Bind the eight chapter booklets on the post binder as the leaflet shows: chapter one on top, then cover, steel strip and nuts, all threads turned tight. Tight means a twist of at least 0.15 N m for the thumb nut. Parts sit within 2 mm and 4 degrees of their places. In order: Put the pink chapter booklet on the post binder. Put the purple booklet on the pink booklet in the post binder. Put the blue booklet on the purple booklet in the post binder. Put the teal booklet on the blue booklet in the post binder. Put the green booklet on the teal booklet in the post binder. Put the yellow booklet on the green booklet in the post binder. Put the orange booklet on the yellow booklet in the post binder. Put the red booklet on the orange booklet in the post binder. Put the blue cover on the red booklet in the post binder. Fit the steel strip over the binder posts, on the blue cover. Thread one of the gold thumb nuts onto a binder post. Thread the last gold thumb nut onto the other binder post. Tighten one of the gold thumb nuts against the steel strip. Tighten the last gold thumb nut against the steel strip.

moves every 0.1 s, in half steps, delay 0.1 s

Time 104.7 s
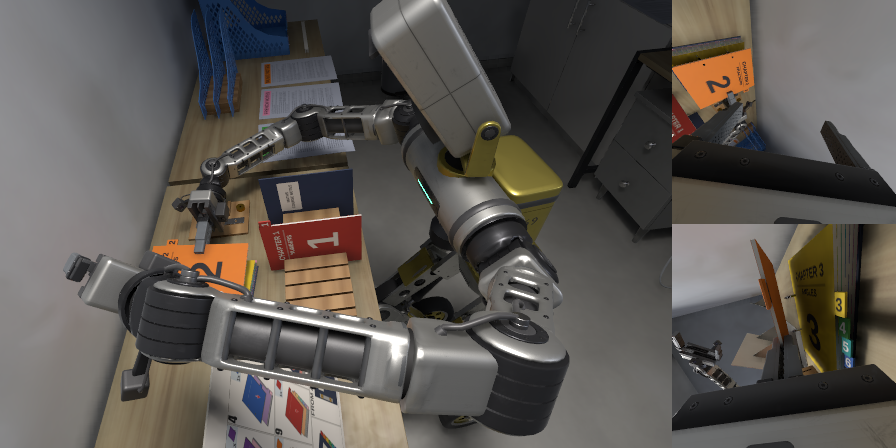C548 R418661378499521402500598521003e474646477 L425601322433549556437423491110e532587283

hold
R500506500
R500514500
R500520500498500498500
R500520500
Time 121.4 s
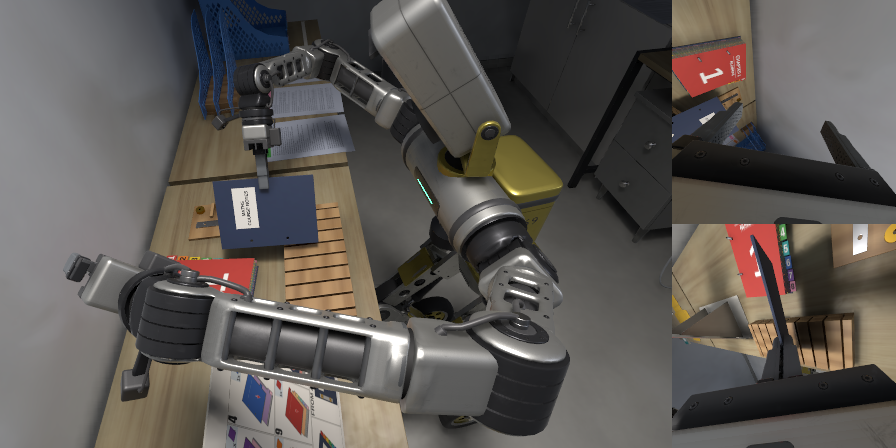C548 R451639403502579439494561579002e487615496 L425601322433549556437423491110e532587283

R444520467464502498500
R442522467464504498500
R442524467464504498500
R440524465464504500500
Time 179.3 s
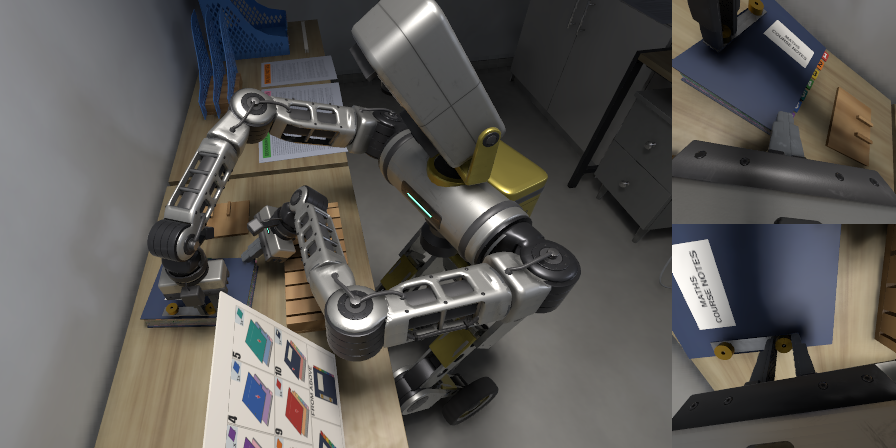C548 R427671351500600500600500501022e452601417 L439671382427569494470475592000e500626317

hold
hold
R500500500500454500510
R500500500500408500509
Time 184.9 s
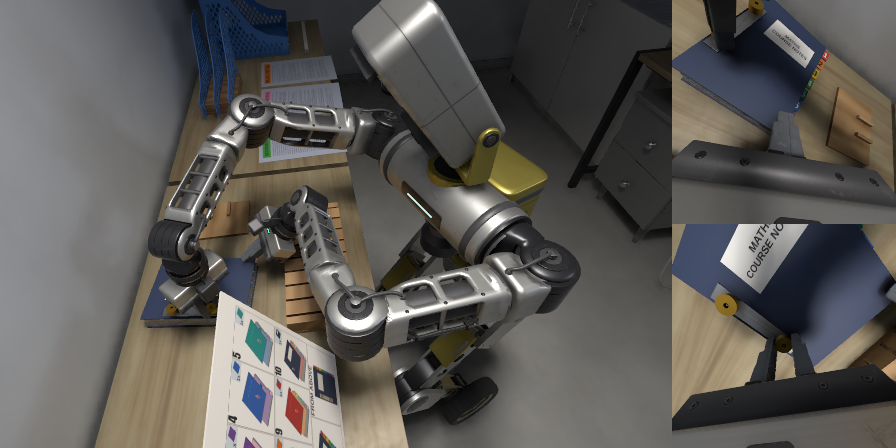C548 R427671351500600500576500564022e451605417 L439671382427569494470475592000e500626317

R498500500500610500500
R500500500500604500500e509480494
R500500500500568502500
hold
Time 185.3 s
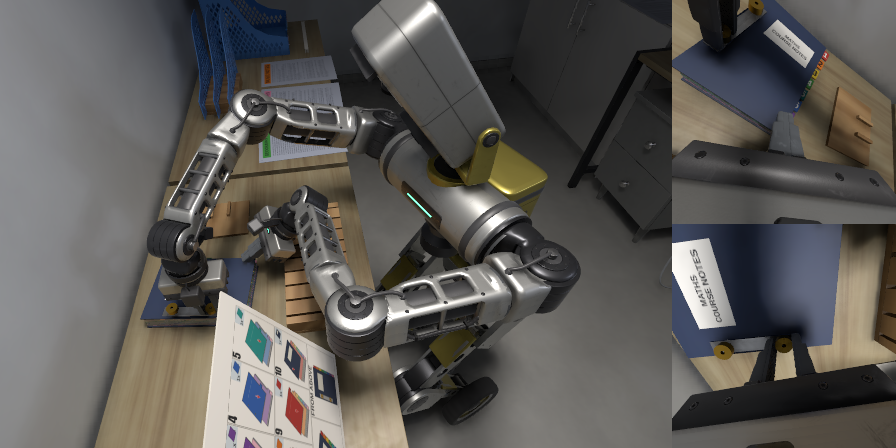C548 R427671351499600501600501502022e453601416 L439671382427569494470475592000e500626317

hold
hold
R500500500500456500510
R500500500500410498500
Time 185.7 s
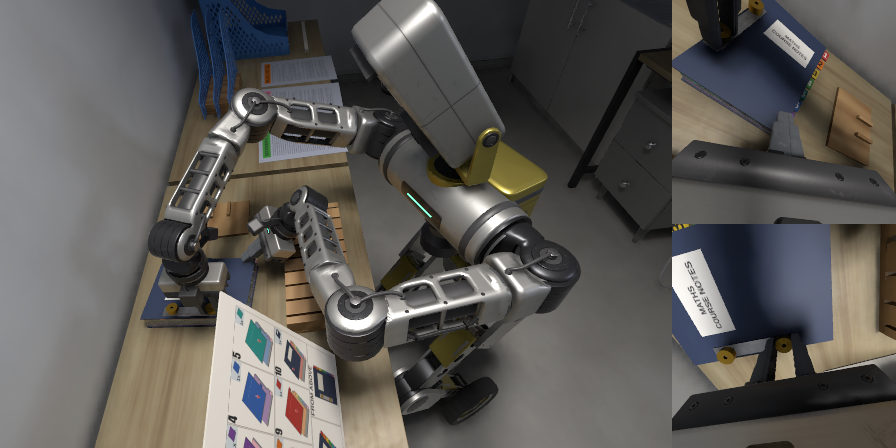C548 R427671351499600500599501512022e452602417 L439671382427569494470475592000e500626317

R500500500500390498500
R498502500500390500500
R498502500500390500500
R500502502500390500500
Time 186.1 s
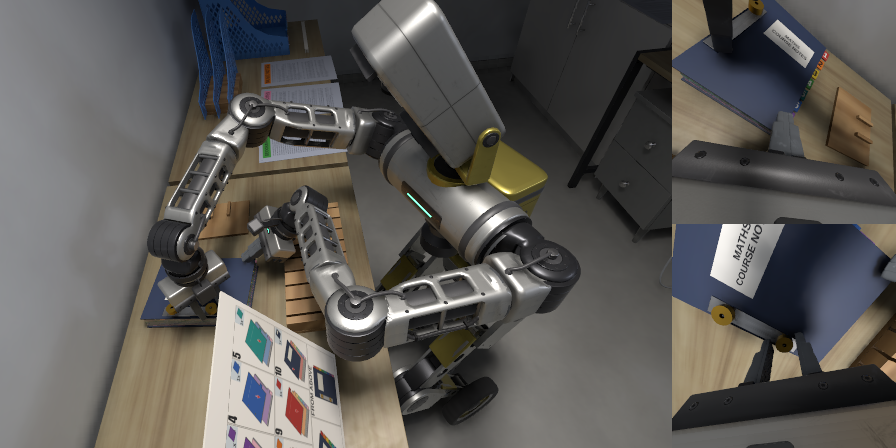C548 R427671350500600500551500586032e451605418 L439671382427569494470475592000e500626317

R500500500500390500500
R500500500500388500500
R500500500500388500500
R500502500500390500500
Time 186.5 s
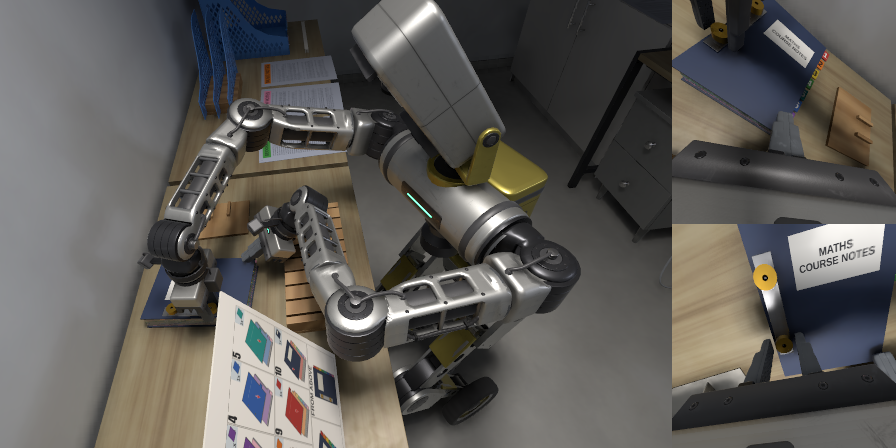C548 R427671351500600500481500598032e449609419 L439671382427569494470475592000e500626317

R498500500500390500500e498504498
R498500500500390500500
R500500500500390500500
R500502500500390500500
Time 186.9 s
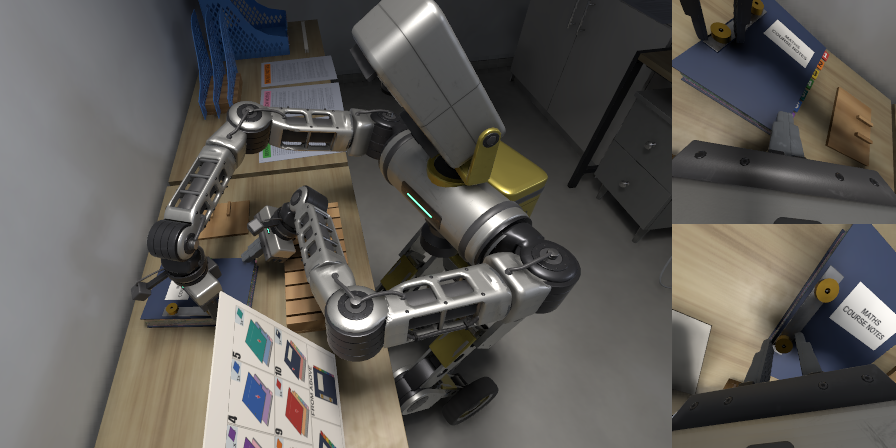C548 R427671351500600500415500553032e449610419 L439671382427569494470475592000e500626317

R500500500500388500500
R500500500502388500500
R500500500500390500500
R500502500500390500500
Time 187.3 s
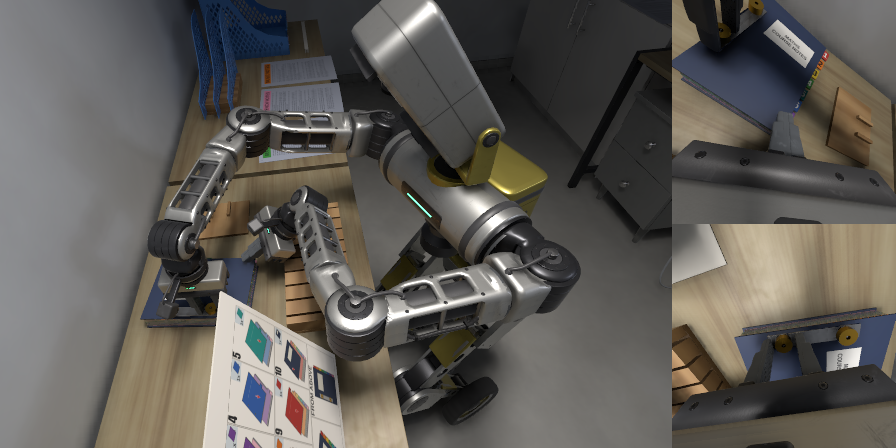C548 R427671350500600500403500474032e448613419 L439671382427569494470475592000e500626317

R500500500500390500500
R500500500500388500500
R498500500500388500500e499502496
R498502500502390500500
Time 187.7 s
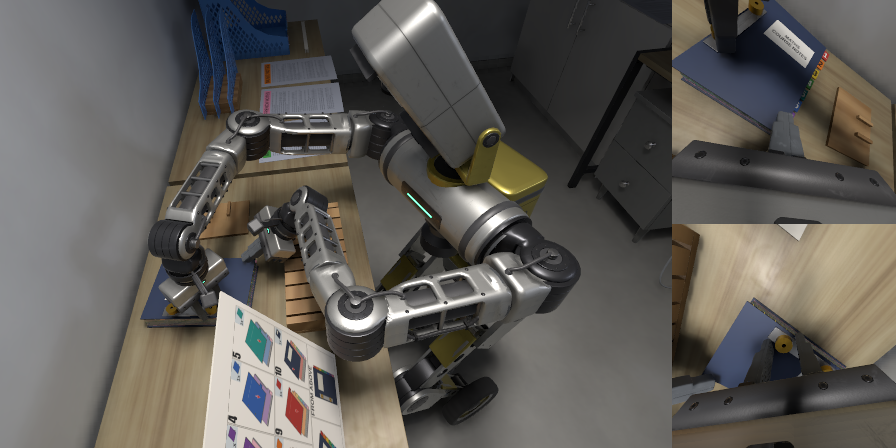C548 R427671351500600500454500411032e448615420 L439671382427569494470475592000e500626317

R500500500502390500500
R500500500500390500500
R500500500500390500500
R500502500500390498500
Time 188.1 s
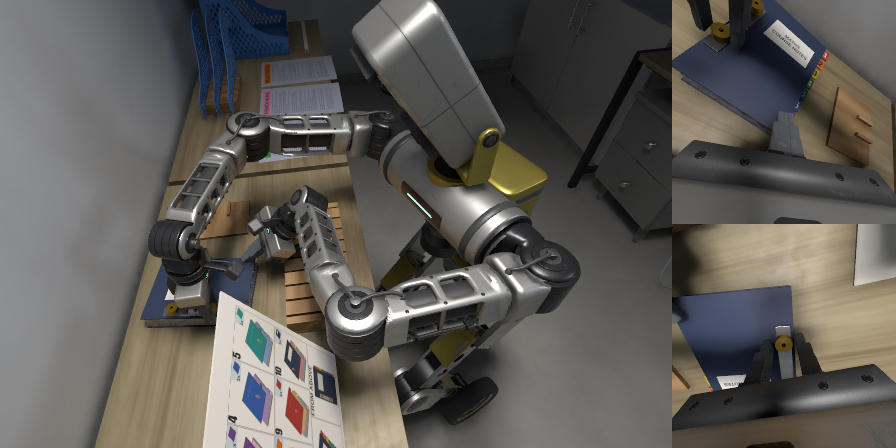C548 R427671351499600500533500405032e448616420 L439671382427569494470475592000e500626317

R500500500502388498500
R498500500502404500468
R500500500500478500500
R500502500498558500500e501490504
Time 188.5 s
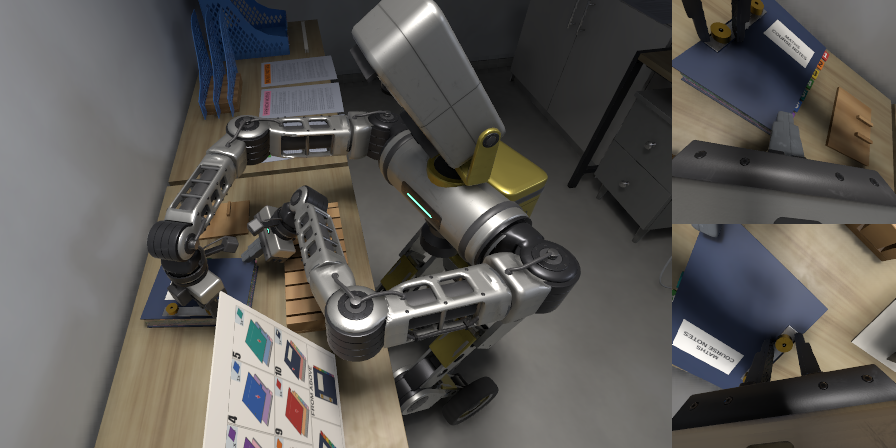C548 R427671350500600500578500437022e447618420 L439671382427569494470475592000e500626317

R500502500500598500500
R500502500500606500500
R500502500500606500500
R500500500500606500500
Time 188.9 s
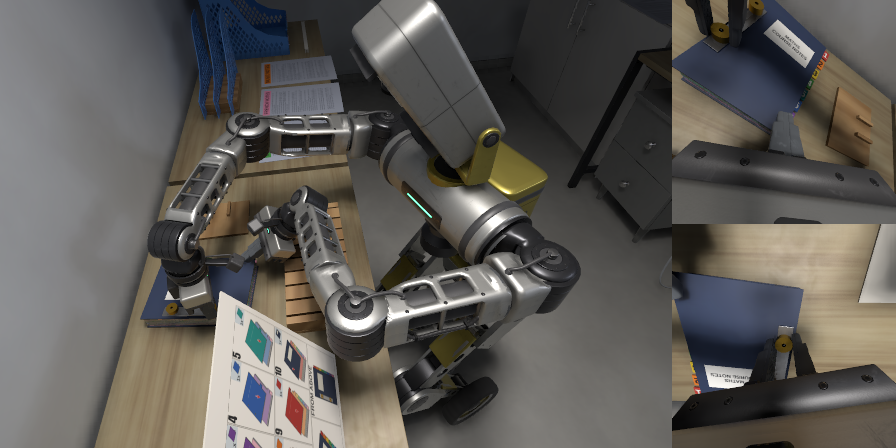C548 R427671351500600500515500401023e448616420 L439671382427569494470475592000e500626317

R500500500500606500500
R498500500500608502500
R498500500500608502500
R500500498498606500500e502488498
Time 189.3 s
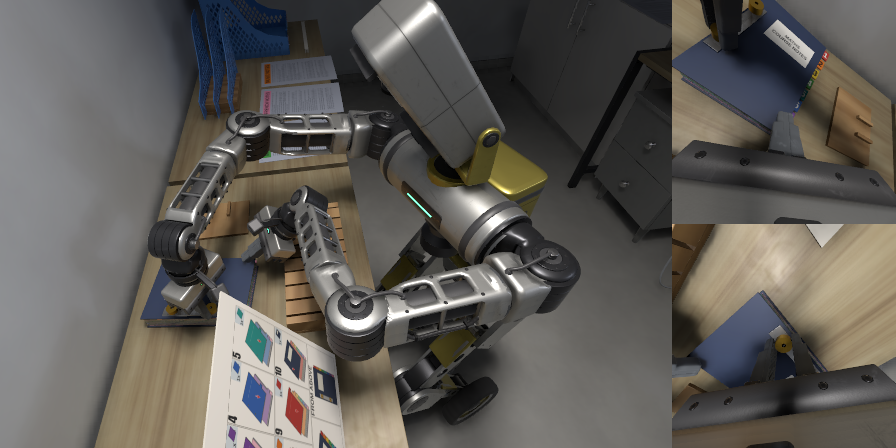C548 R427671351499600501433500426023e448615420 L439671382427569494470475592000e500626317

R500500498498606500500
R498500500500606500500
R498500500500606500500
R498500500500608502500
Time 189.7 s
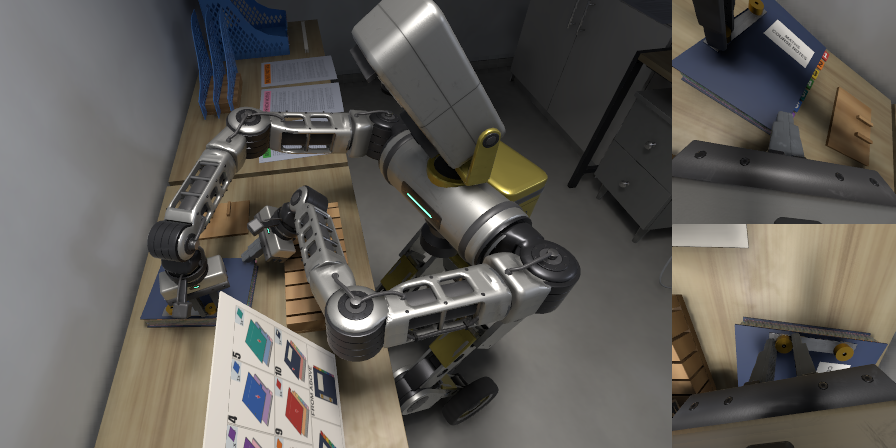C548 R427671351500600500401500485023e448613419 L439671382427569494470475592000e500626317

R498500500500608502500
R500502500500606500500
R500502500498608500500e504484501
R500502500500606500500
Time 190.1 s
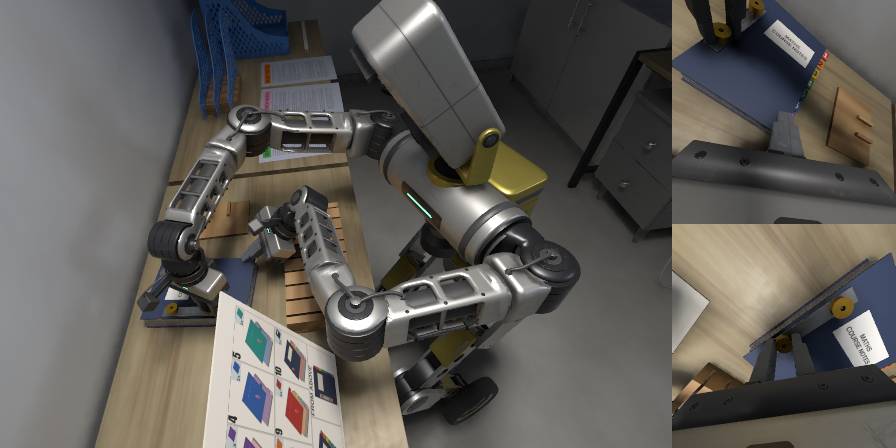C548 R427671350500600500419500559023e449610419 L439671382428569494470475592000e500626317

R500500500500606500500
R500500500500606500500
R500500500500606500500
R500500500500608500500
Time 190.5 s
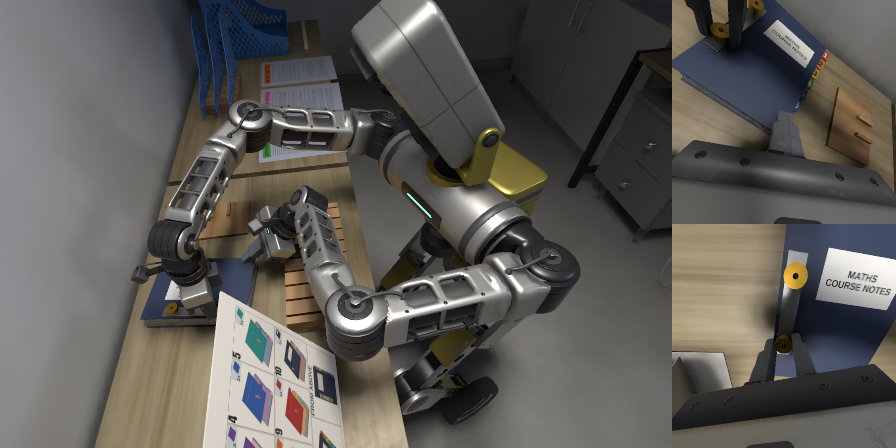C548 R427672351500600500484500599023e450608418 L439671382427569494470475592000e500626317

R500500500500608500500
R500500500500606500500
R498502500500606500500
R500502500500606500500e508482493
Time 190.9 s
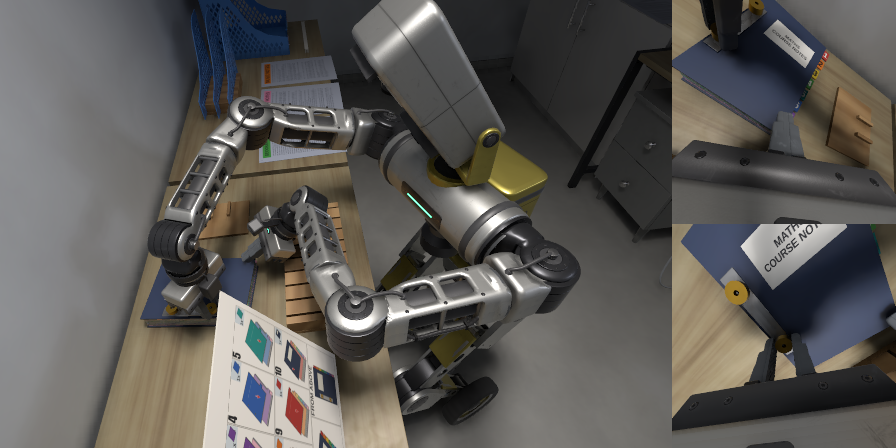C548 R427672351500600500558500581023e450606418 L439671382427569494470475592000e500626317

R500500500500608500500
R500500500500600500500
R500500500500562500500
R498500500500524500500
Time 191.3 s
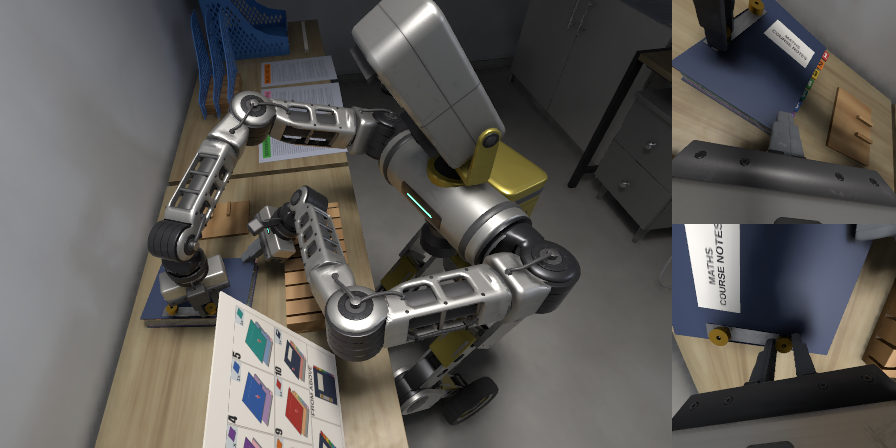C548 R427672351500600500596500529023e452603417 L439671382427569494470475592000e500626317

hold
hold
R500500500500520500500
R500500500500536500500
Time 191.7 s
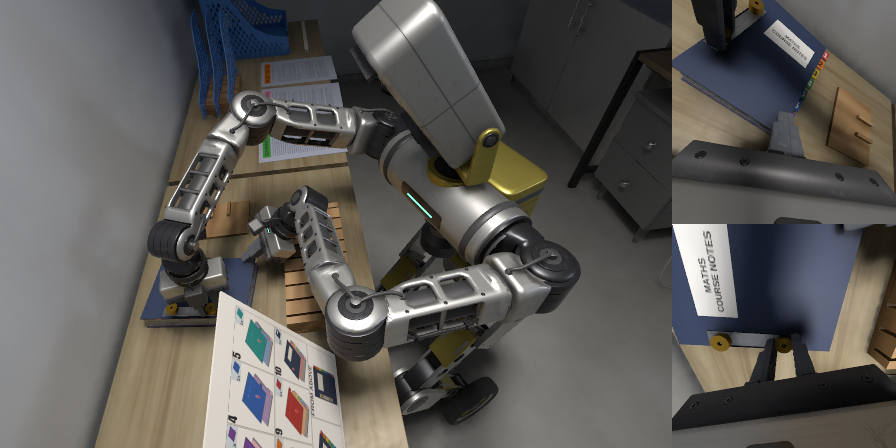C548 R427672351500600500598500522022e452603417 L439671382427569494470475592000e500626317

R500500500500528500500
hold
hold
R500500500500520500500
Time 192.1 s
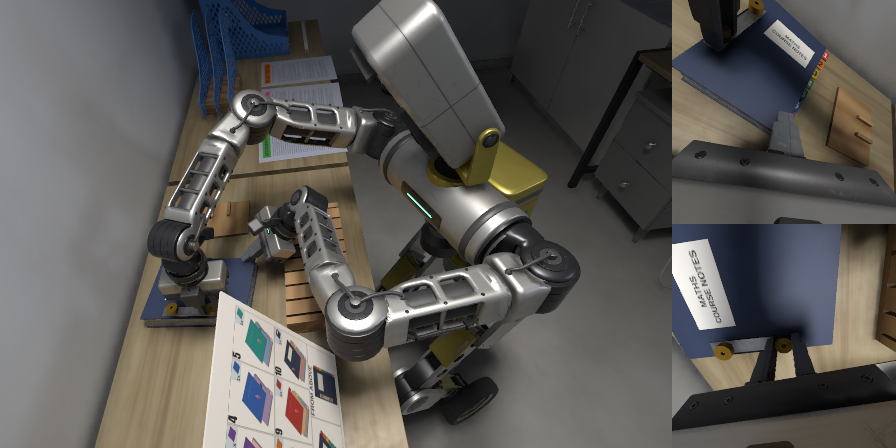C548 R427672351500600500600500510022e452602417 L439671382427569494470475592000e500626317

R500500500500536500500
R500500500500528500500
hold
hold
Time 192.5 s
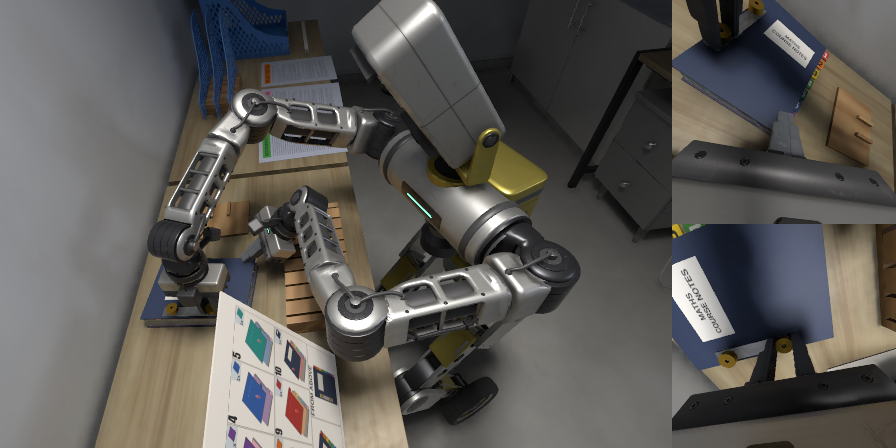C548 R427672351500600500600500493022e452602416 L439671382427569494470475592000e500626317

R500500500500458500510
R500500500500414500500
R498502500500396500500
R498500500500394500500
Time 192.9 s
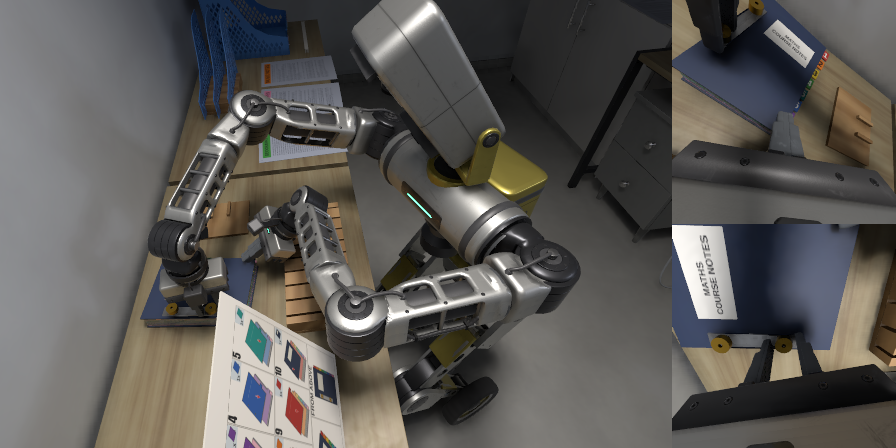C548 R427672350499600500586500551032e451604417 L439671382427569494470475592000e500626317

R498500500500394500500
R500500502500394500500
R500502500502394500500
R500502500502394500500
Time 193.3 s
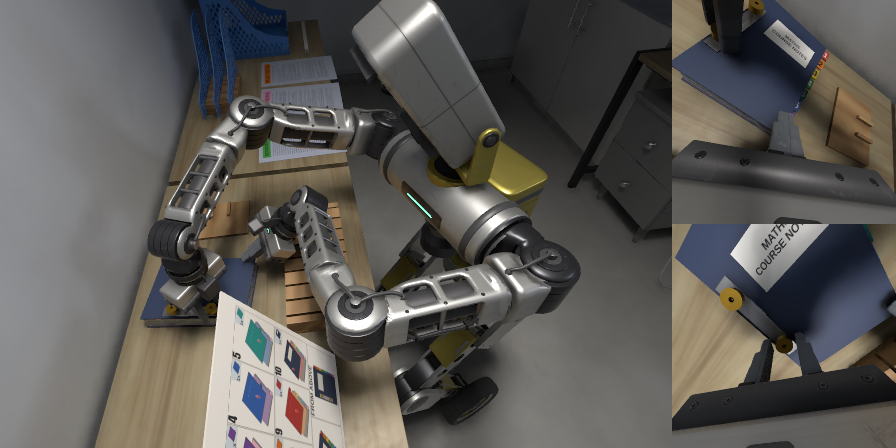C548 R427672351499600500534500594032e450607418 L439671382427569494470475592000e500626317

R500500500500394500500e498506502
R500500500500394500500
R500500500500394500500
R498500500500394498500
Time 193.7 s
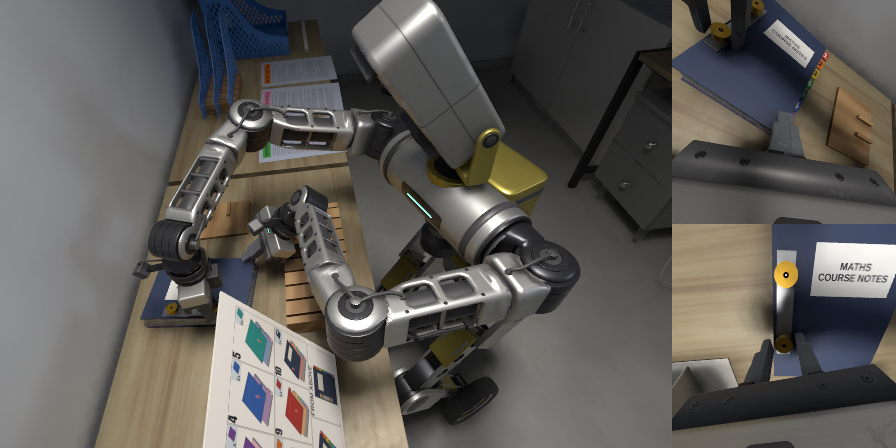C548 R427671351499600500458500591032e449609419 L439671382427569494470475592000e500626317

R498500500500394500500
R500500500500394500500
R500500500500394500500
R498500500500410500468
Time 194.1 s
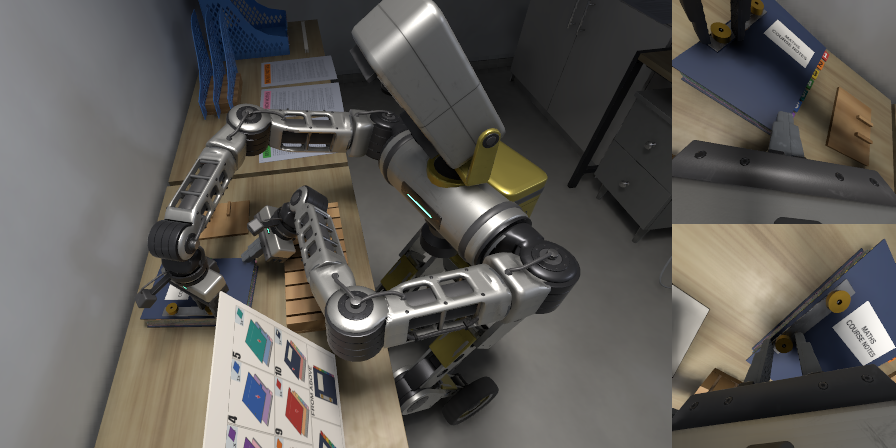C548 R427671351500600500406500534032e449612419 L439671382427569494470475592000e500626317

R500502500500482500500
R500502500500560500500e503488497
R500502500500600500500
R500502500500608500500
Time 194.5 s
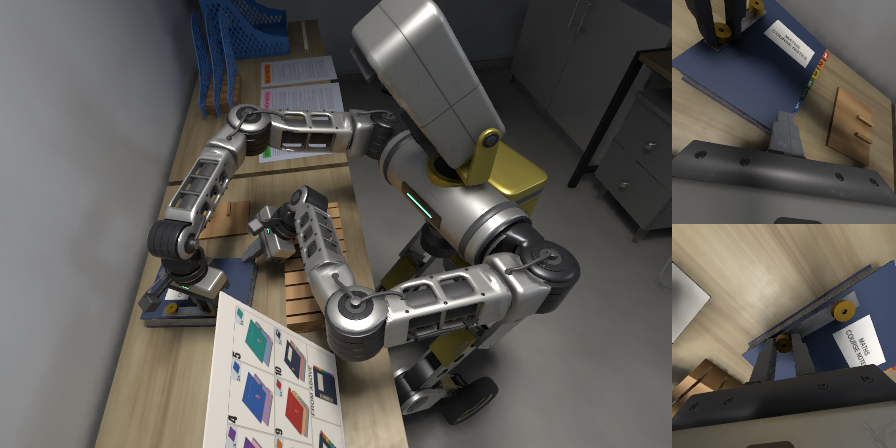C548 R427671350500600500416500555023e449611419 L439671382427569494470475592000e500626317

R500500500500608500500
R500500500500610500500
R498500500500608500500
R500500500500608500500
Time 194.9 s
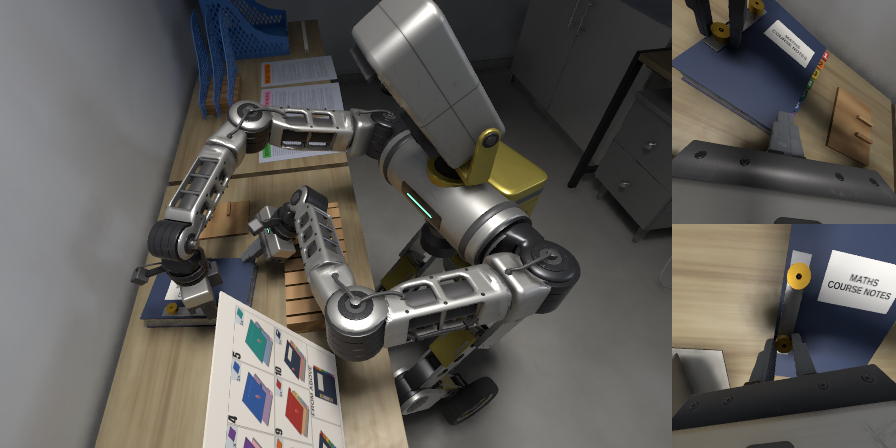C548 R427671351500600500480500598023e449609419 L439671382427569494470475592000e500626317

R500500500500610500500
R500500500500608500500e507482497
R500500500500608500500
R500500500500608500500
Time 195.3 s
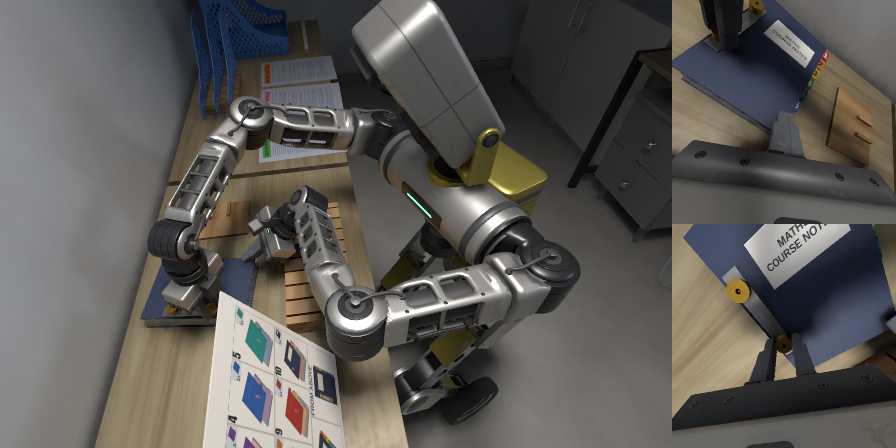C548 R427671351500600500556500583023e451606418 L439671382427569494470475592000e500626317

R500500500500610500500
R498500500500602500500
R498500500500564500500
R500500500500526500500
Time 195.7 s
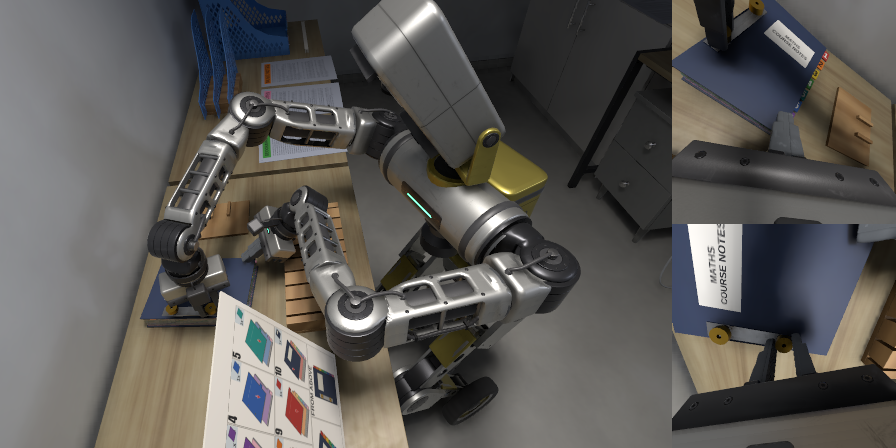C548 R427671351500600500595500530023e451604417 L439671382427569494470475592000e500626317

hold
hold
R500500500500500500511
hold
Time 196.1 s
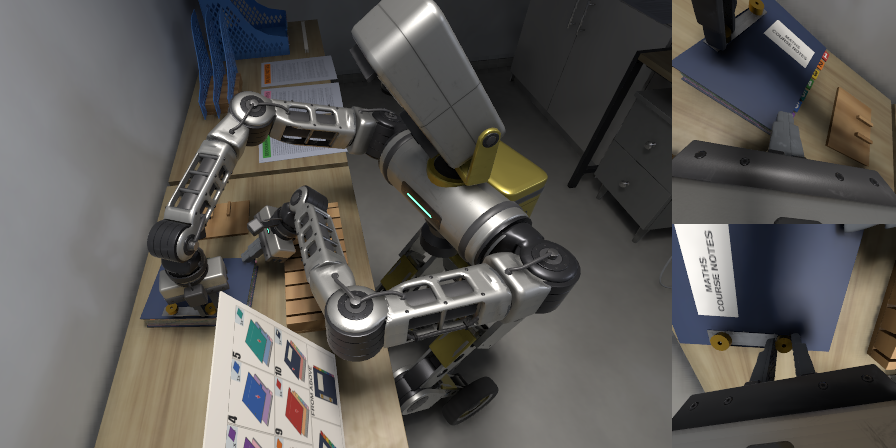C548 R427671351500600500596500528027e452603417 L439671382427569494470475592000e500626317

hold
hold
R498500500500496500500
R498498500500476500500
R500494500500452500500
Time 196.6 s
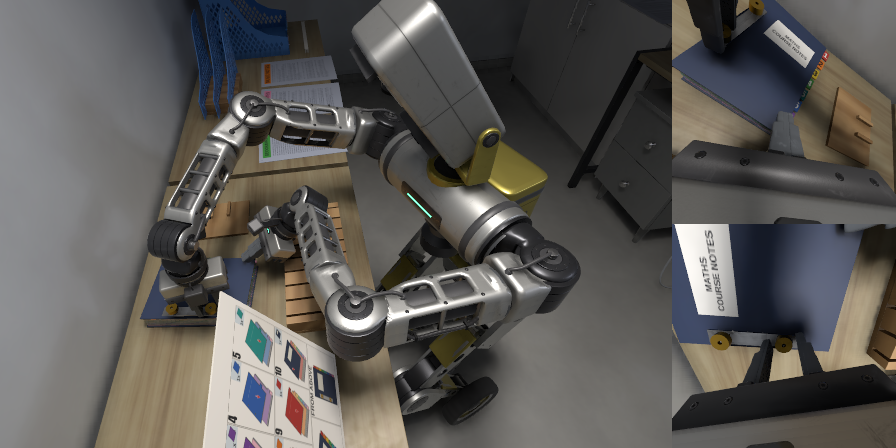C548 R427671351499600500595500531033e451604417 L439671382427569494470475592000e500626317

R500488500500422500500
R500486500500398500500
R498484500500388500500
R498484502500388500500
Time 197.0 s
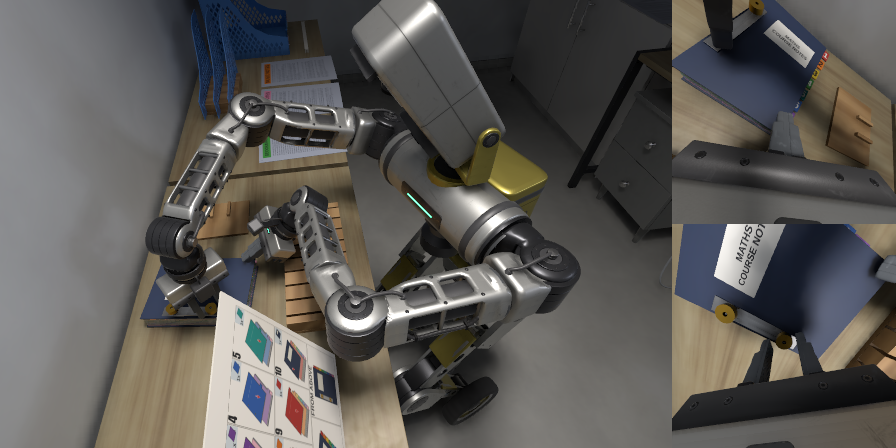C548 R427669350499600500559500581033e451605418 L439671382427569494470475592000e500626317

R494484501500386500500e500500502
R488486499502386500500
R482488498502386500500
R477496501500386500500
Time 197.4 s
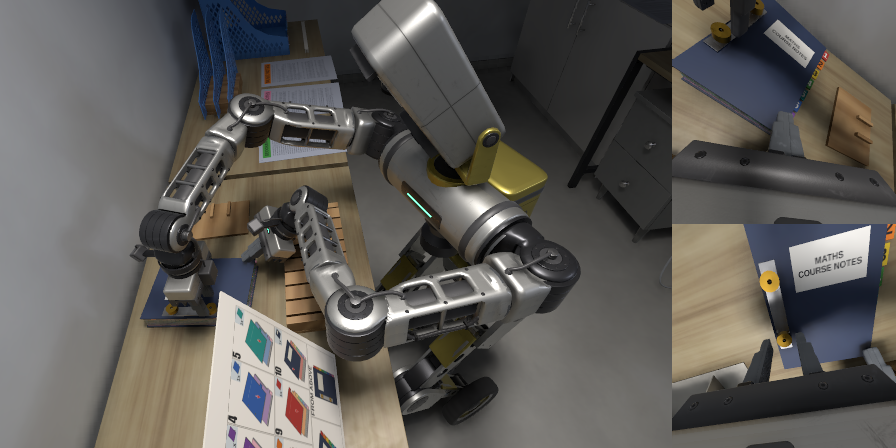C548 R425665350499600500469499595033e450606418 L439671382427569494470475592000e500626317

R473498500500386500500
R469500502500386500500
R471500500500386500500
R471500500502386500500
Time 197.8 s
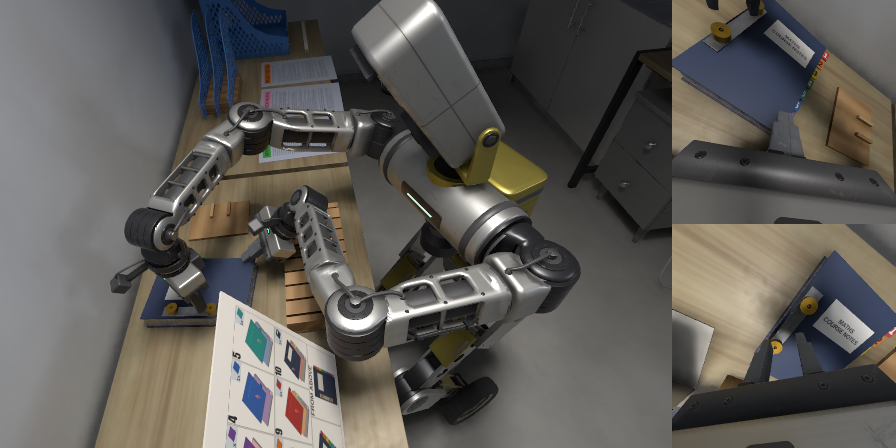C548 R419665351500600500413500550033e450610416 L439671382427569494470475592000e500626317

R471498500502386500500
R471500500500386500500
R473500500500386500500
R476500499500386500500
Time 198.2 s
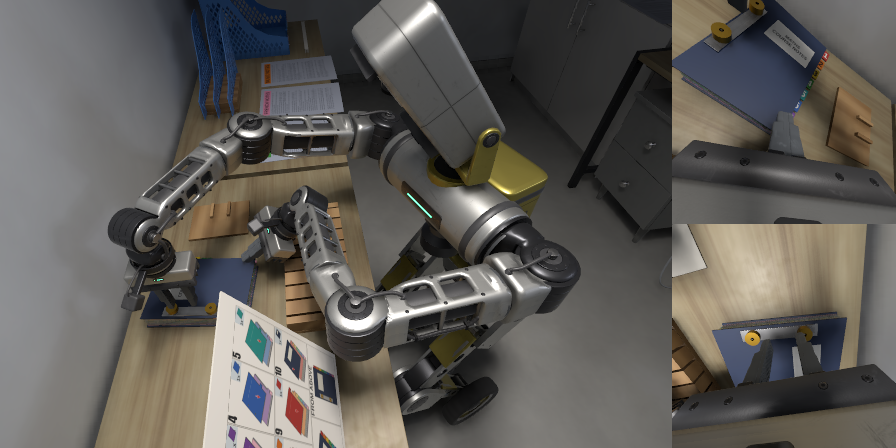C548 R413664351500600500405500468033e450613413 L439671382427569494470475592000e500626317

R480500500500384500500
R480500500500384500500
R482500500500386500500
R486504499502386500500
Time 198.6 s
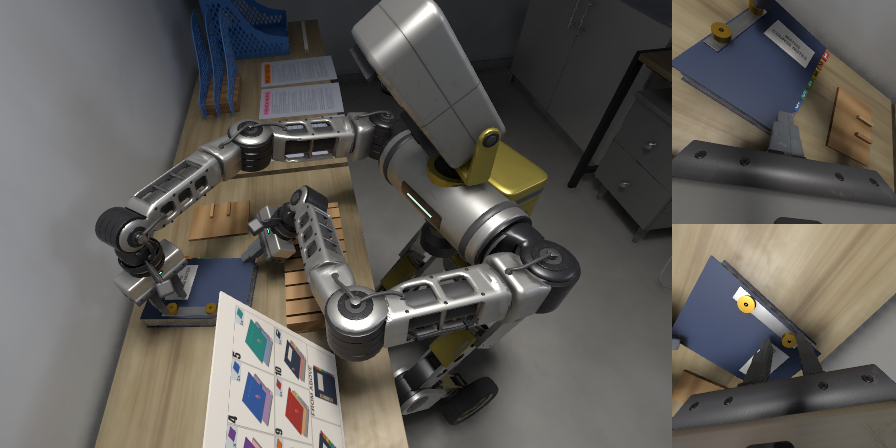C548 R409664351500600500461500408033e451615409 L439671382427569494470475592000e500626317

R490506500502386500500
R494508501500390500500
R496508499500410500500
R498508500500434500500
